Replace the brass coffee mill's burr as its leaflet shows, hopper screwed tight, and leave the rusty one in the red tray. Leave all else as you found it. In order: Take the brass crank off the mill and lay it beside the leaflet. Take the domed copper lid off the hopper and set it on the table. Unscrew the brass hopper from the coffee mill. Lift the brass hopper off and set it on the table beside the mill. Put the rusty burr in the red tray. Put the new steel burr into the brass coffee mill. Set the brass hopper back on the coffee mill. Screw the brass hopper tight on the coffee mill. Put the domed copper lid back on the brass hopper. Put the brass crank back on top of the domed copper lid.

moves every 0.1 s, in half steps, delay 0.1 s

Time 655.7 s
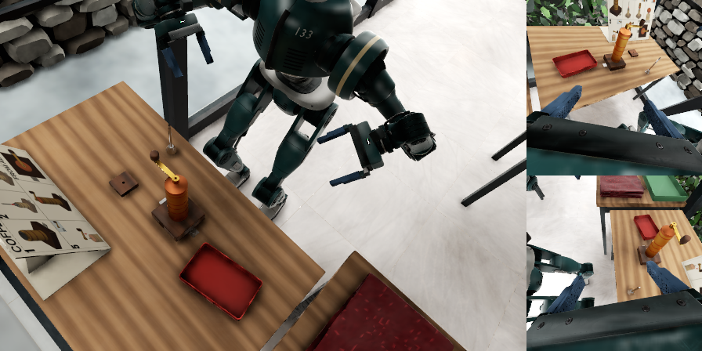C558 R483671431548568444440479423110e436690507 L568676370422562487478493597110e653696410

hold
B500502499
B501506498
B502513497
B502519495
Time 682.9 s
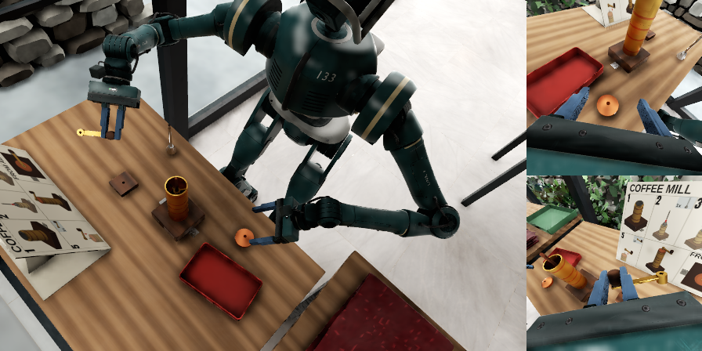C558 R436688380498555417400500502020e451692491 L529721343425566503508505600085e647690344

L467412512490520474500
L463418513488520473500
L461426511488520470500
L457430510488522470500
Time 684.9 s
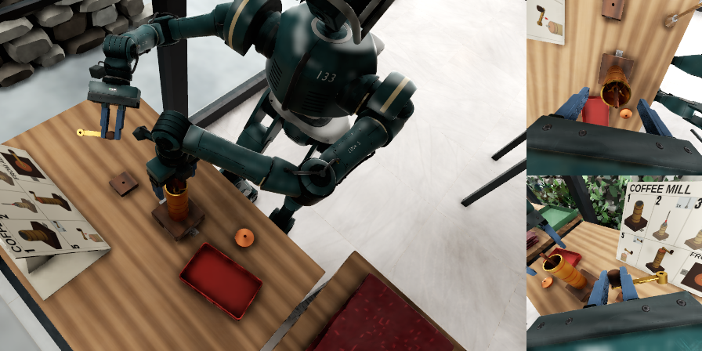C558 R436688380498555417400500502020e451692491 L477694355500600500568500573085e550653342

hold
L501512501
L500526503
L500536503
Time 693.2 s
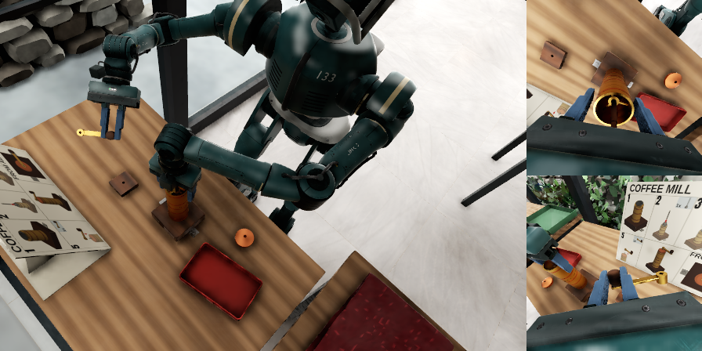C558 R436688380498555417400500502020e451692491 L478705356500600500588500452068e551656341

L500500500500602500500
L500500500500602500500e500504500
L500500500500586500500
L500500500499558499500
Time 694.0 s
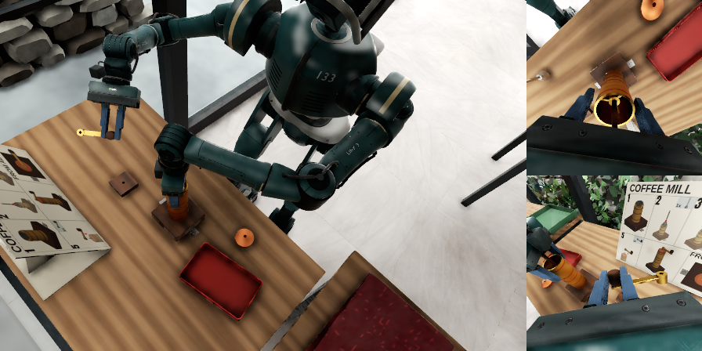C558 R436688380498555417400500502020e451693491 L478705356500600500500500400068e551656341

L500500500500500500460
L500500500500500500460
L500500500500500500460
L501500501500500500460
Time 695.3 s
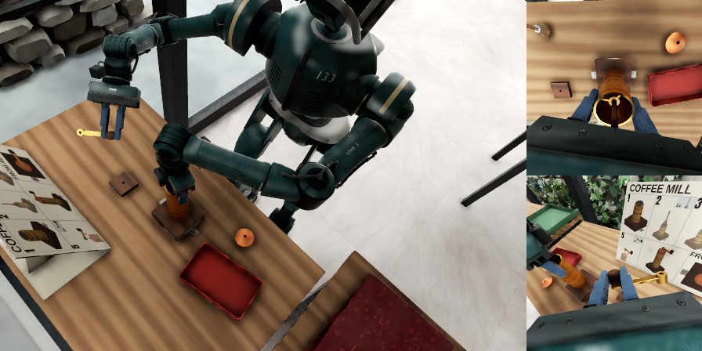C558 R436688380498555417400500502020e451693491 L478705356500600500563500422055e551656341

L500498500499398501500
L500498500499398501500
L500498500499396501500e499510501
L500498500499396501500
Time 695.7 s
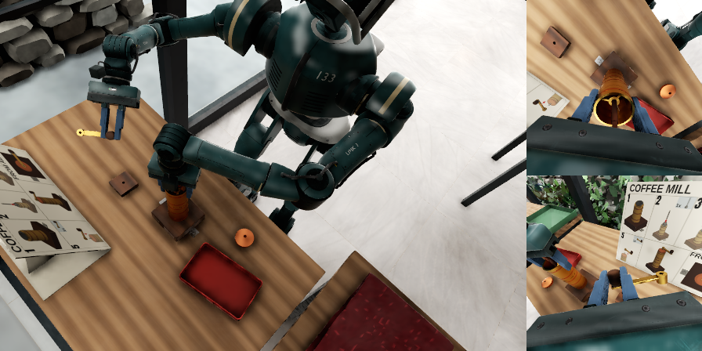C558 R436688380498555417400500502020e451693491 L477705356501600500600500490055e550656341

L501498499499398501500
L501498499499398501500
L501498499499398501500
L501498499499396501500
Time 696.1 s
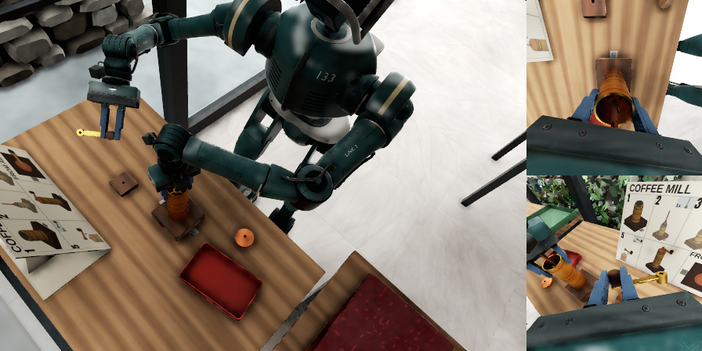C558 R436688380498555417400500502020e451692491 L477705356500600501577499564055e550658342

L503498500499396501500
L503498500497398500500
L503498500497398500500
L503498500497398500500
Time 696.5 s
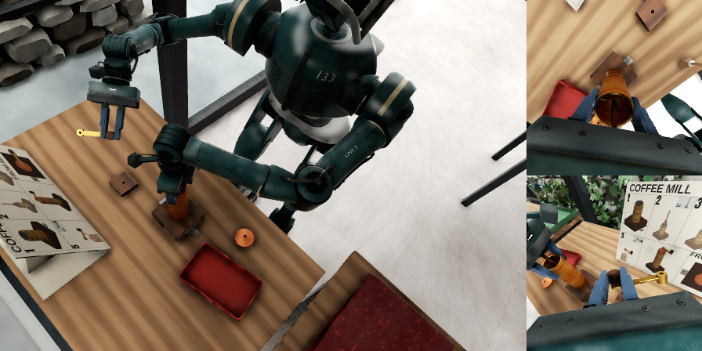C558 R436688380498555417400500502020e451693491 L477705356500600501508499600055e550659342

L503498500497398500500e501512501
L501498501497396500500
L501498501497396500500
L501498501497398500500
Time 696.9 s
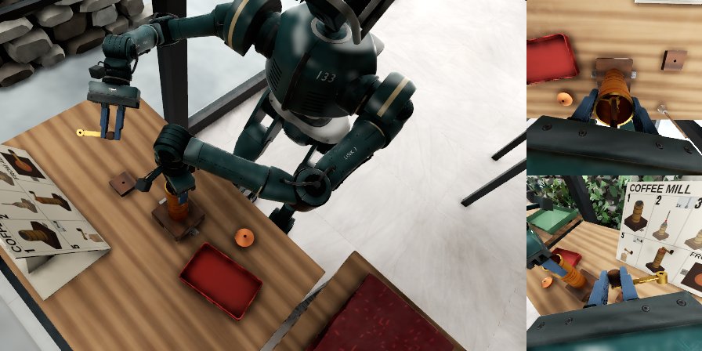C558 R436688380498555417400500502020e451692491 L477705355500600501434499575055e550661342

L501498501499398499500
L501498501499398499500
L501498501499398499500
L500498503500396500500
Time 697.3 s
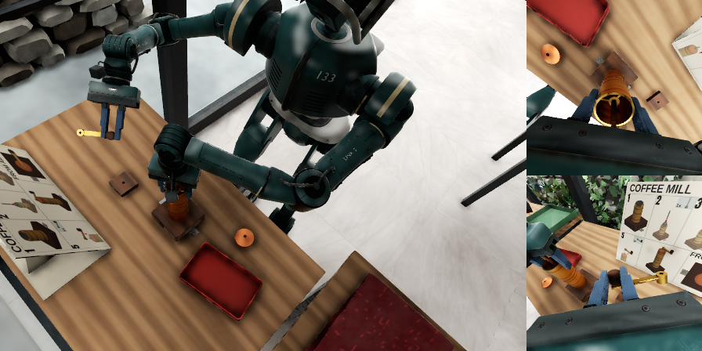C558 R436688380498555417400500502020e451692491 L477705355500600500400500507055e550662342

L500498503500396500500
L500498503500398500500e496514507
L500498503500398500500
L500498503500412500500
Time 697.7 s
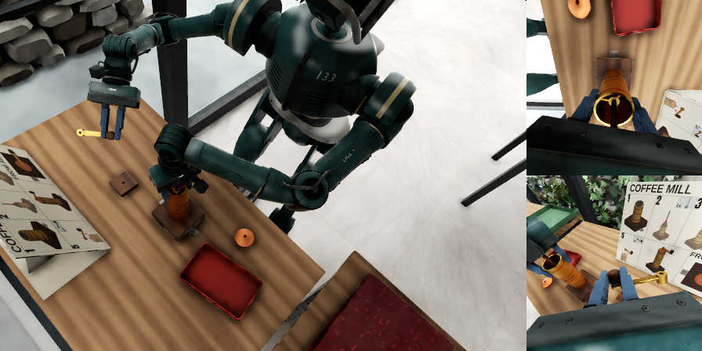C558 R436688380498555417400500502020e451692491 L478705355500600500425500433055e550665343

L500498503500442500500
L499498501500470500500
hold
L499498501500498500500
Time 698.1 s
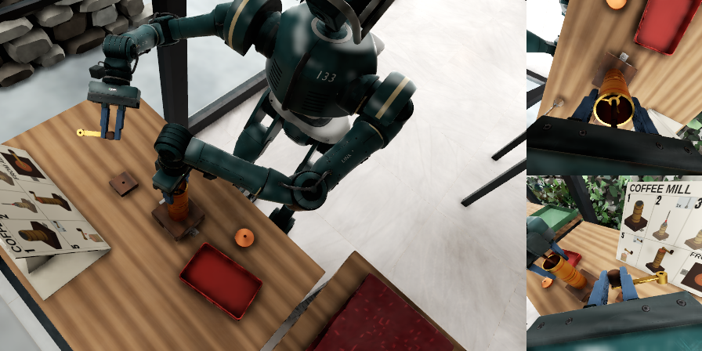C558 R436688380498555417400500502020e451692491 L478705355500600500456500410055e550666344

hold
hold
L499498501500502500514
hold
hold
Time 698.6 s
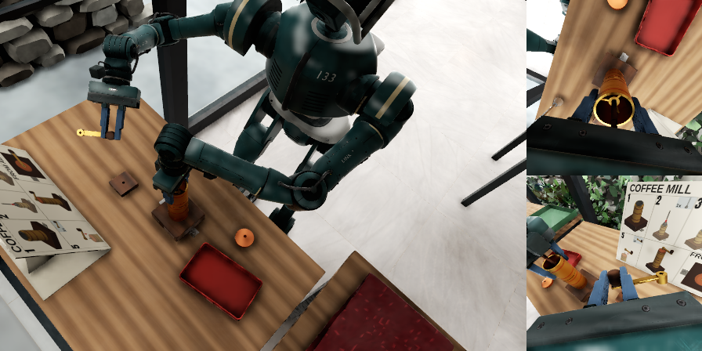C558 R436688380498555417400500502020e451692491 L478705356500600500456500410059e550666344

hold
L500500500500508500500
L500500500500524500500
L500500500500550500500
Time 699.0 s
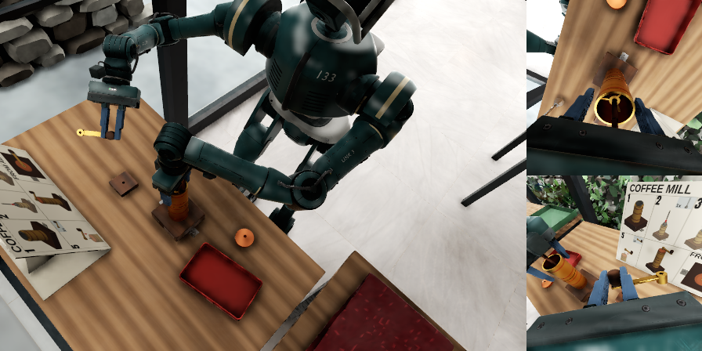C558 R436688380498555417400500502020e451692491 L477705356500600500454500411069e550666344

L501500499500580500500
L501500499500598500500
L500500500499602499500
L500500500499602499500
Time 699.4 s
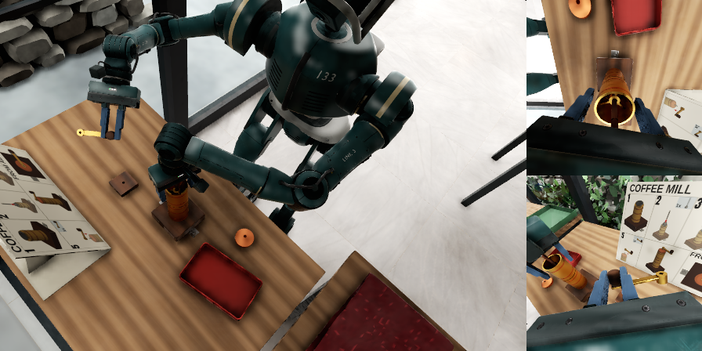C558 R436688380498555417400500502020e451692491 L478705356500600500414500449069e550664343

L501500501500602500500
L500500500500602500500
L500500500500602500500
L500500500501602499500
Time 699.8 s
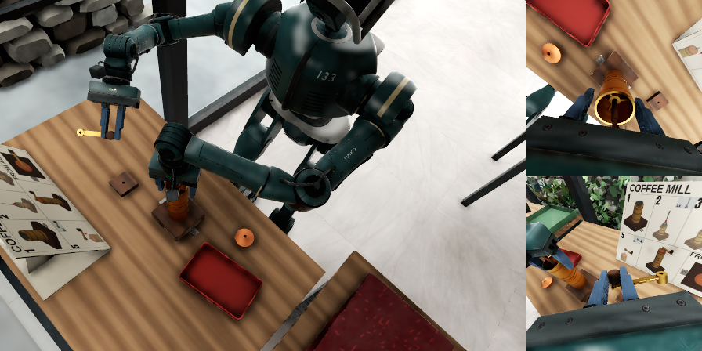C558 R436688380498555417400500502020e451692491 L478705356500600500403500525069e550662342

L500500500501602499500
L500500500500604500500e501498499
L500500500500604500500
L500500500500602500500
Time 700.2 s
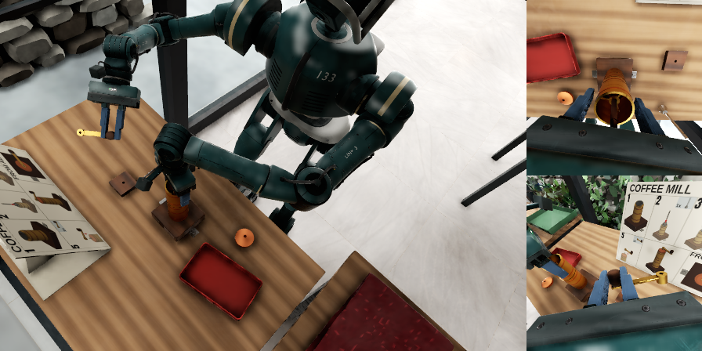C558 R436688380498555417400500502020e451692491 L478705356500600500450500587069e550660342

L500500500500602500500
L500500500500602500500
L500500500500602500500
L500500500500602500500
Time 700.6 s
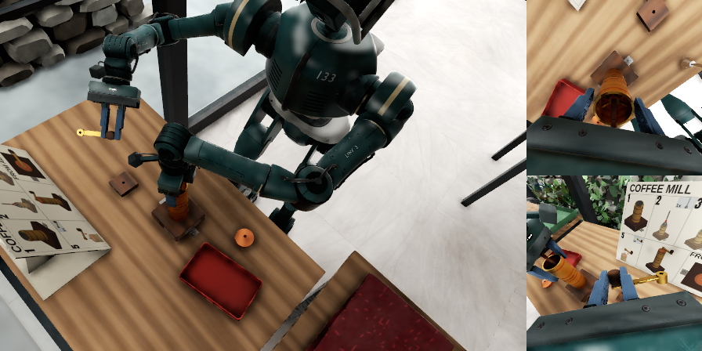C558 R436688380498555417400500502020e451692491 L477705356500600500526500596069e550658342

L500500500500602500500
L500500500500604500500
L500500500500604500500
L501500499499602499500
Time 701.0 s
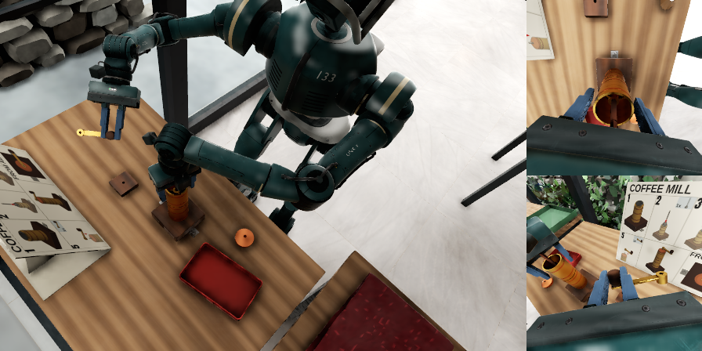C558 R436688380498555417400500502020e451692491 L477705356500600500587500549069e551657341

L501500499499602499500
L500500500501604499500
L500500500501604499500
L500500500500602500500
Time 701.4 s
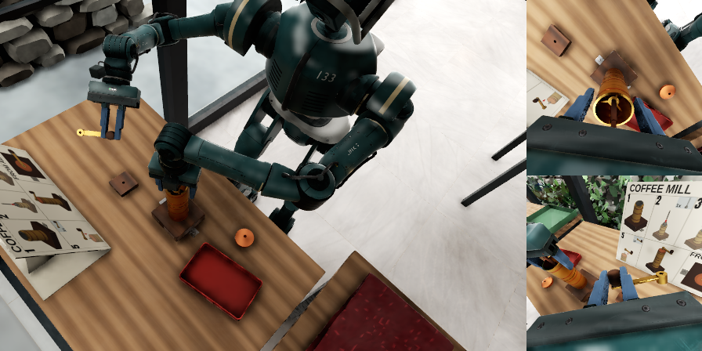C558 R436688380498555417400500502020e451692491 L478705356500600500596500472069e551656341

L500500500500602500500
L500500500500602500500e500504500
L500500500500602500500
L500500500499586499500
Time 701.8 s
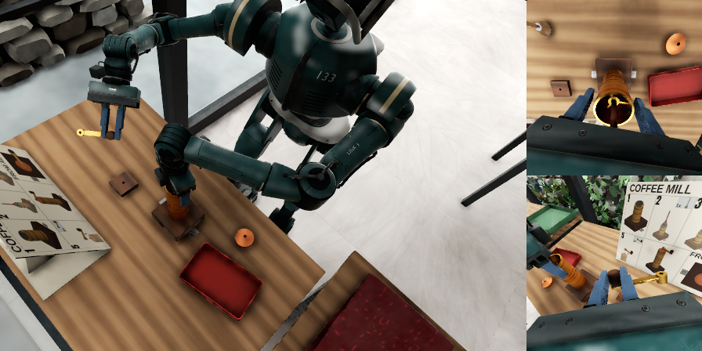C558 R436688380498555417400500502020e451693491 L478705356500600500548500412069e551656341

L500498500499558499500
L500500500500530500500
L500500500500510500500
L500500500500502500500
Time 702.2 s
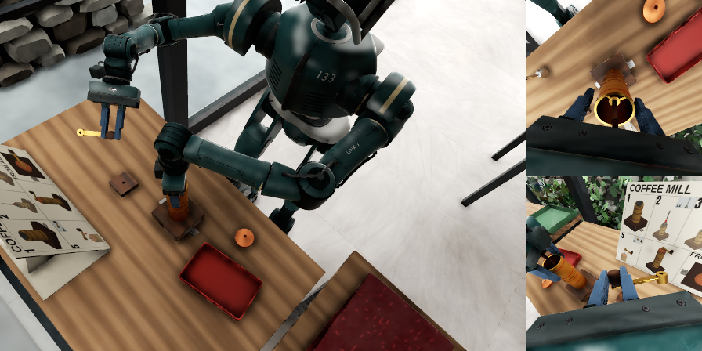C558 R436688380498555417400500502020e451693491 L478705356500600500502500400069e551655341

hold
L500500500500500500460
L500500500500500500460
L500500500500500500460
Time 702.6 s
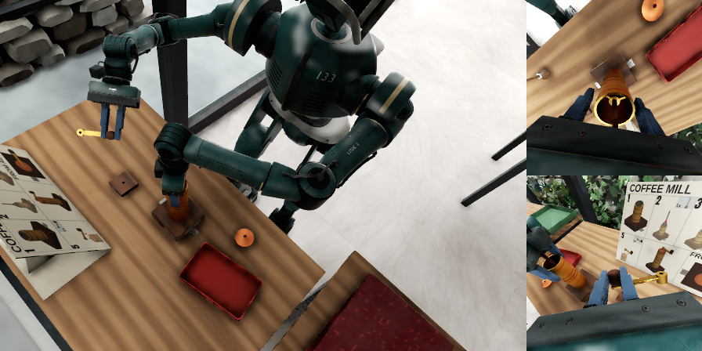C558 R436688380498555417400500502020e451693491 L478705356500600500501500400068e551655341

L500500500500500500460
L500500500500500500490
L500500500500500500490
L500500500500490500490
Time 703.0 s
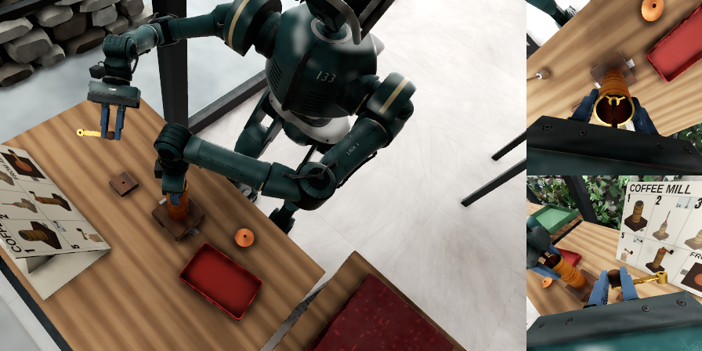C558 R436688380498555417400500502020e451693491 L478705356500600500501500400055e551655341

L500500500500474500500
L500500500500450500500
L500500500500422500500
L500500500500402500500
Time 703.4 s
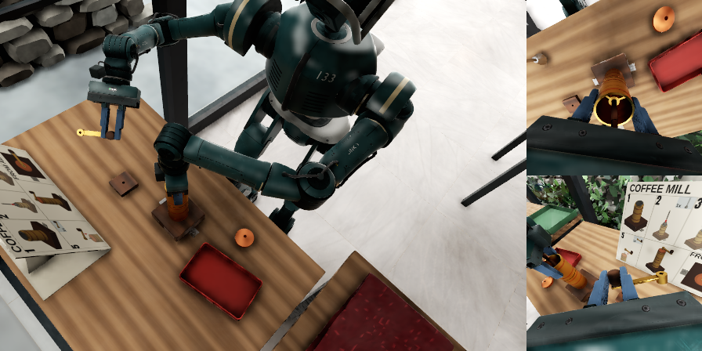C558 R436688380498555417400500502020e451693491 L478705356500600500530500405055e551655341

L500500500500398500500
L500500500499398501500
L500500500499398501500
L500500500499396501500
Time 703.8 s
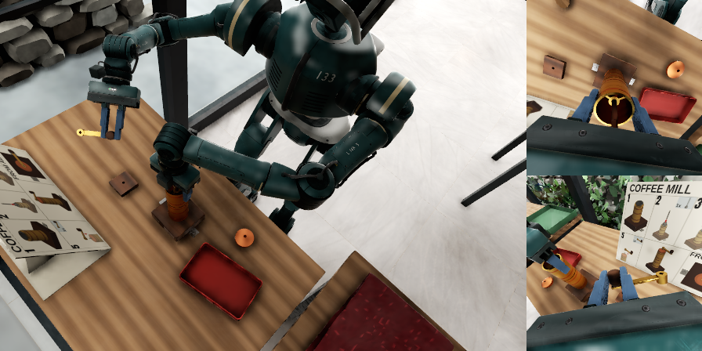C558 R436688380498555417400500502020e451693491 L477705356500600500588500453055e551656341

L500500500499396501500e499510501
L500500500499398501500
L501500499499398501500
L501500499499396501500
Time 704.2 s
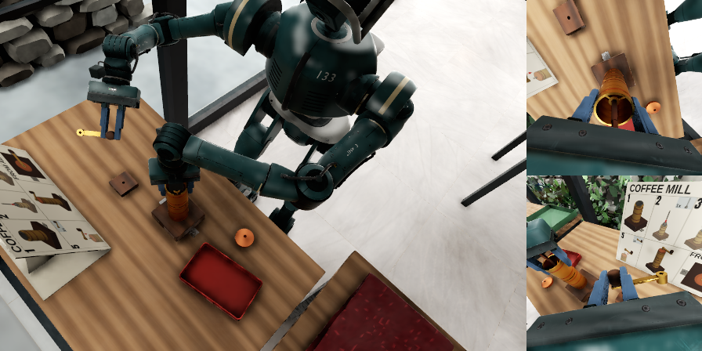C558 R436688380498555417400500502020e451692491 L477705356500600500595499530055e550657342

L501500499499398501500
L501500499499398501500
L503500500499396501500
L503500500499398501500
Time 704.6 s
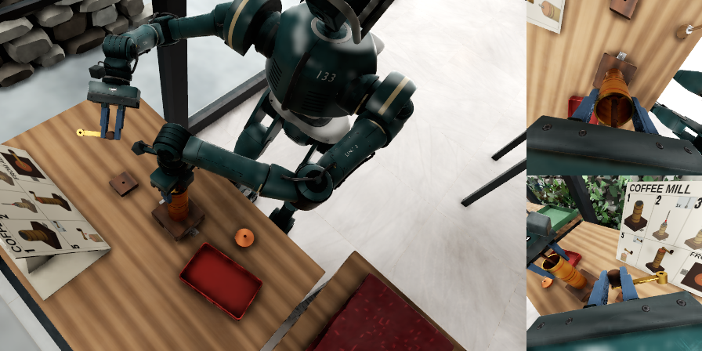C558 R436688380498555417400500502020e451692491 L477705356500600501545499589055e550658342

L503500500497398500500
L503500500497398500500e497512503
L503500500497398500500
L503500500497396500500
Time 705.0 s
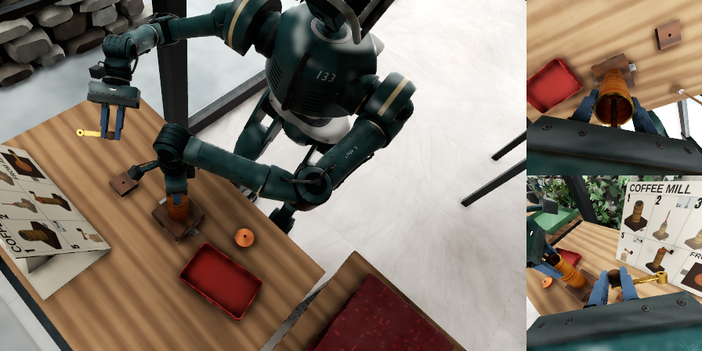C558 R436688380498555417400500502020e451693491 L477705356500600501469499595055e550660342

L501500501497396500500
L501500501497398500500
L503500503497398500500
L503500503499398499500
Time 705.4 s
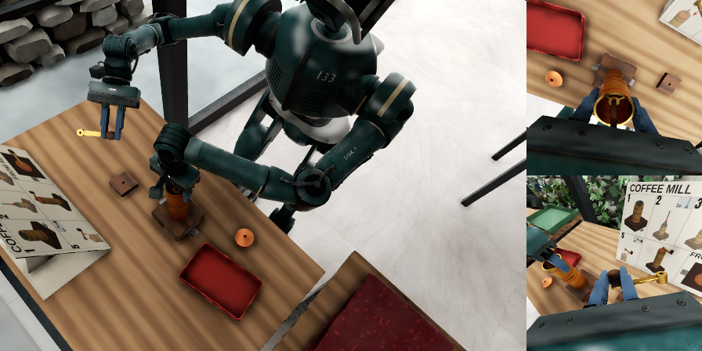C558 R436688380498555417400500502020e451693491 L477705355500600500410499544055e550661342

L503500503500398500500
L500500503500398500500
L500500503500398500500
L500500503500398500500e496516507
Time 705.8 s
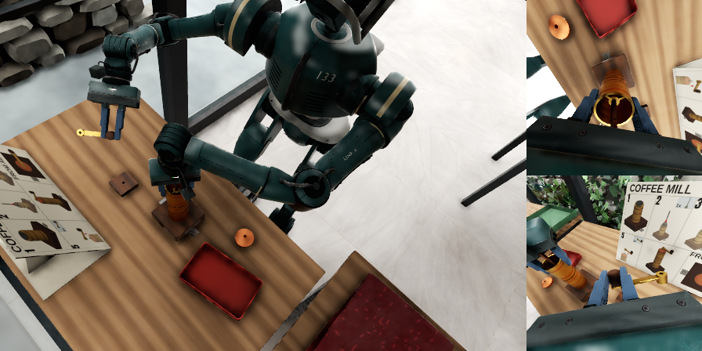C558 R436688380498555417400500502020e451693491 L478705355500600500406500467055e550662342

L500500503500398500500
L500500503500414500500
L500498503500444500500
L499498501500470500500
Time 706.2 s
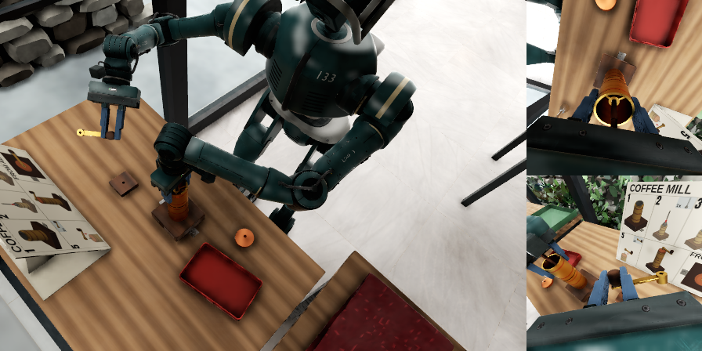C558 R436688380498555417400500502020e451693491 L478705355500600500448500415055e550665343

hold
L499498501500498500500
hold
hold
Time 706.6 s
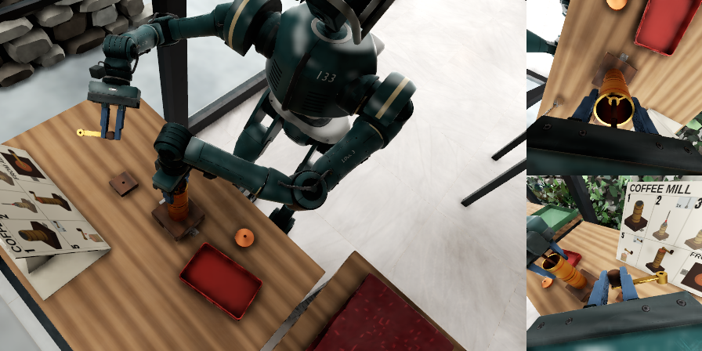C558 R436688380498555417400500502020e451693491 L478705355500600500456500410055e550666344

L499498501500500500514
hold
hold
L500500500
L500500500500510500500
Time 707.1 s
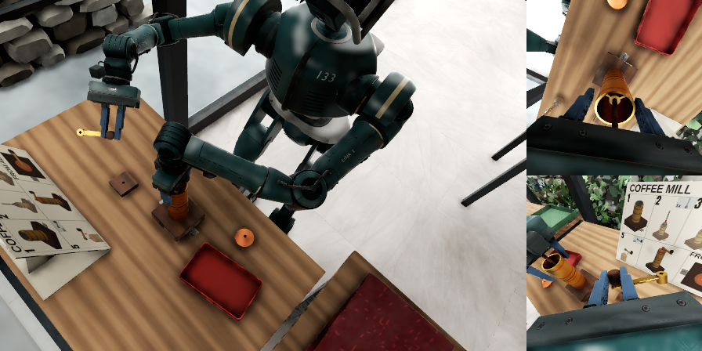C558 R436688380498555417400500502020e451693491 L477705356500600500456500410069e549665344

L500500500500526500500
L500500500500550500500
L500500500500578500500
L501500499500596500500
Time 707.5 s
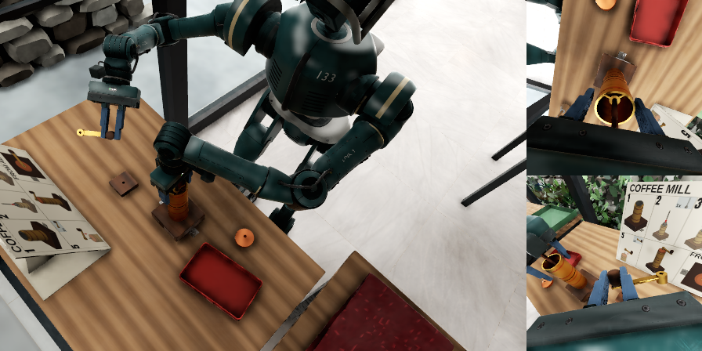C558 R436688380498555417400500502020e451693491 L477705356500600500438500421069e550665344

L501500499500602500500
L500500500500602500500
L500502500499602499500
L500500500500604500500
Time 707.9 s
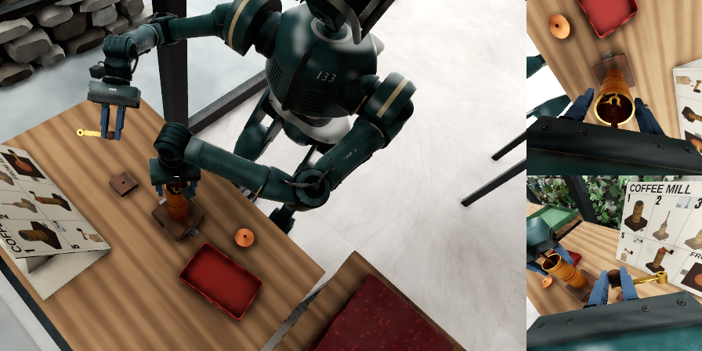C558 R436688380498555417400500502020e451693491 L478705356500600500401500486069e550662342

L500500500500602500500
L500500500500602500500
L500500500500602500500
L500500500500602500500
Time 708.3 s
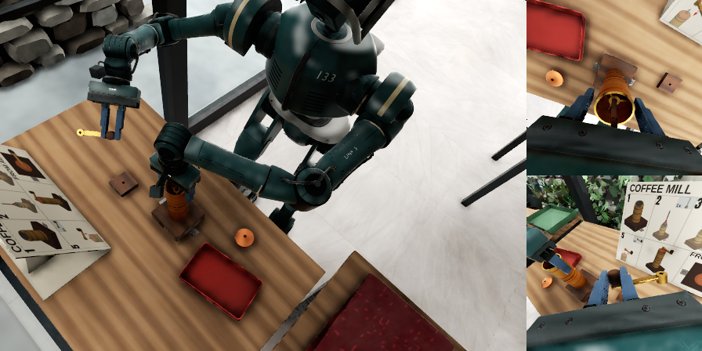C558 R436688380498555417400500502020e451693491 L478705356500600500421500561069e550660342

L500500500500604500500
L500500500499604499500
L500500500499602499500
L500500500501602499500e499502501
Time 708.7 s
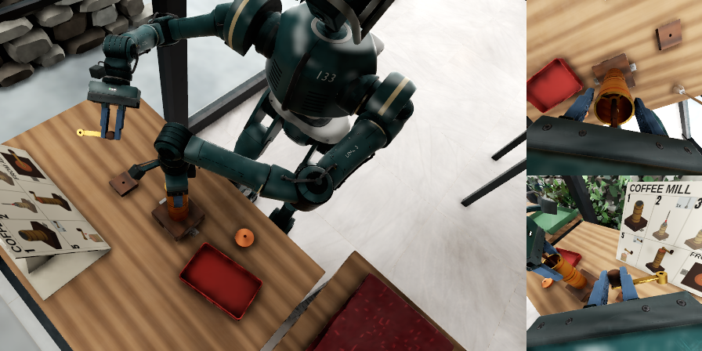C558 R436688380498555417400500502020e451693491 L478705356500600500488500599069e550658342

L500500500501602499500
L501500501500602500500
L501500501500602500500
L500500500500602500500
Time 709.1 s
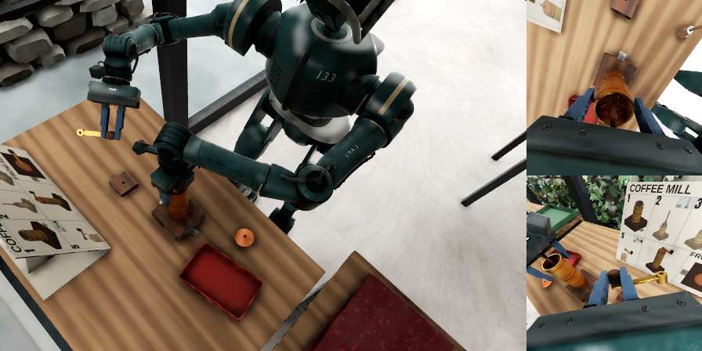C558 R436688380498555417400500502020e451692491 L478705356500600500562500579069e551658342

L499500499500602500500
L500500500500602500500
L500500500501604499500
L501500499500602497500
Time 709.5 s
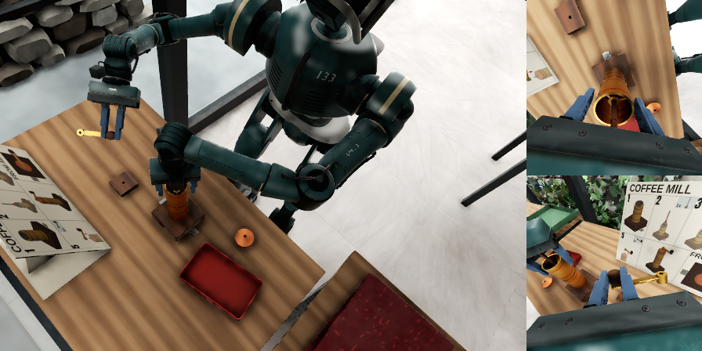C558 R436688380498555417400500502020e451692491 L477705356500600500599501512069e551657341

L500500500499602499500
L500500500500602500500
L500500500500602500500
L500500500500602500500
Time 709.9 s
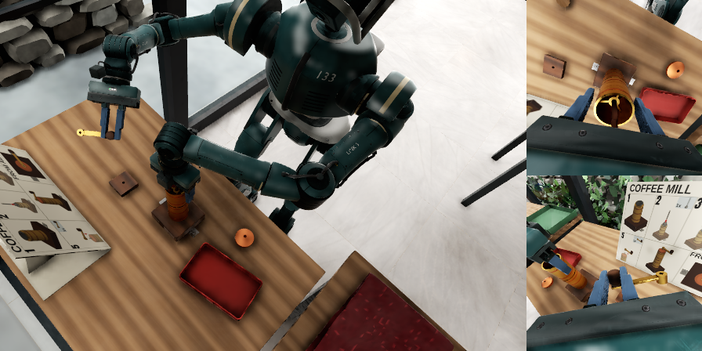C558 R436688380498555417400500502020e451692491 L478705356500600500578500437069e551655341

L500500500501602499500
L500500500501586499500
L500500500500558500500
L500500500500530500500
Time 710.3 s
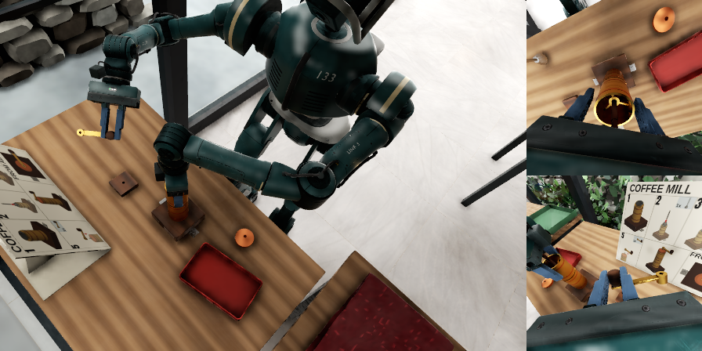C558 R436688380498555417400500502020e451692491 L478705356500600500516500401069e551655341

L500500500500512500500
hold
hold
L500500500500498500460
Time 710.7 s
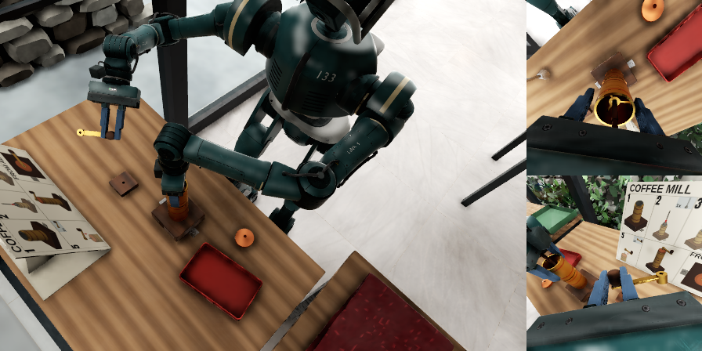C558 R436688380498555417400500502020e451692491 L477705356500600500501500400069e551654341

L500500500500498500460
L500500500500500500460
L500500500500500500460
L501500501500500500490
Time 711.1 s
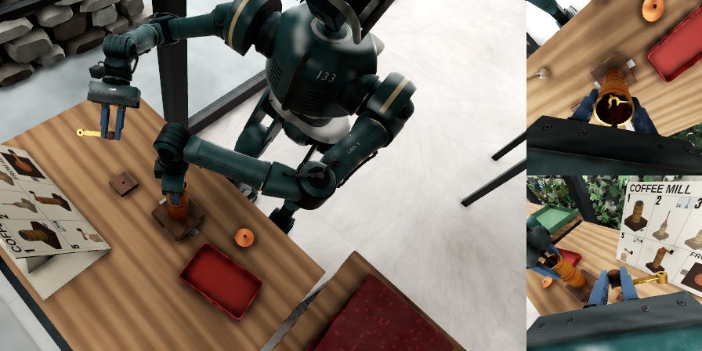C558 R436688380498555417400500502020e451692491 L477705356500600500502500400055e551654341

L501500501500500500490
L501498501500492500490
L501494501500476500500
L501492501500450500500
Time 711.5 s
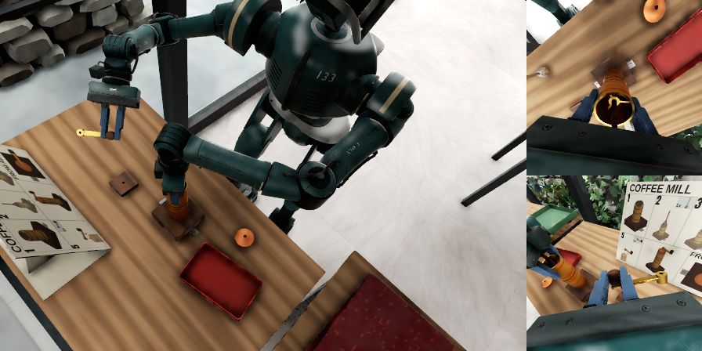C558 R436688380498555417400500502020e451692491 L477705356500600500507500400055e551654341

L501492501500422500500e499506501
L500492500500404500500
L500492500500398500500
L500492500499398501500
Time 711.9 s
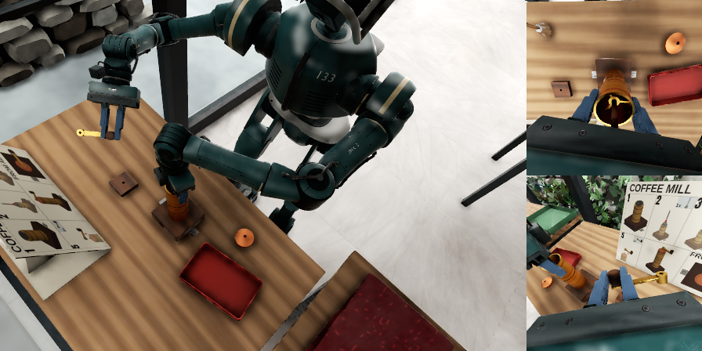C558 R436688380498555417400500502020e451692491 L477705356500600500563500422055e551656341

L500492500499400501500
L500492500499400501500
L500492500499398501500
L500492500499400501500
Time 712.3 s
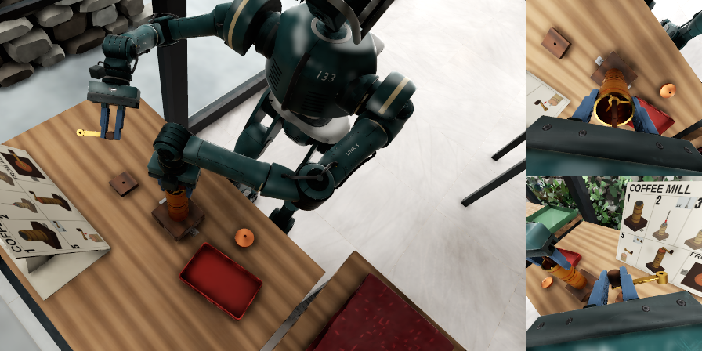C558 R436688380498555417400500502020e451692491 L477705356500600501599500489055e551656341

L501492499499400501500
L501492499499400501500
L503492500497400500500
L503492500497400500500e497508503
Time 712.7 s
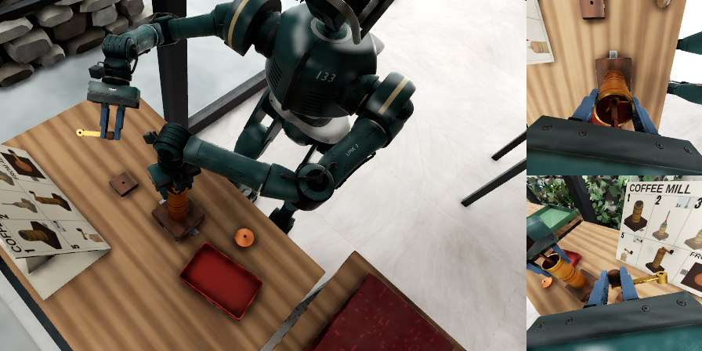C558 R436688380498555417400500502020e451692491 L477705356500600501579499561055e551657341

L501492501499398501500
L501492501499400501500
L501492501497400500500
L501492501497400500500
